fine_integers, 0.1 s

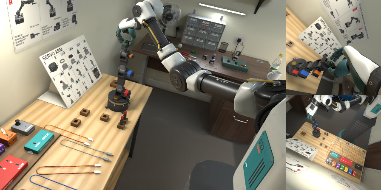R 571 -621 396, 2 -34 -94, 100 -4 4, 30, tips 15 24 124, 24 69 125, 7 69 125, -10 40 66, -22 39 59. Base. Camera 263 329 758, 15 -82 -55, -94 -29 17
57053,-62071,39563,20708,19674,-3192,3033,1548,2401,12433,2400,6935,12526,674,6934,12531,-1003,4043,6591,-2162,3880,5873,0,0,0

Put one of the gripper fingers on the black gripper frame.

57100,-62052,40642,20707,19672,-3191,3063,1555,2412,12434,2402,6927,12528,677,6929,12529,-1013,4023,6646,-2136,3897,5881,2,-8,-3
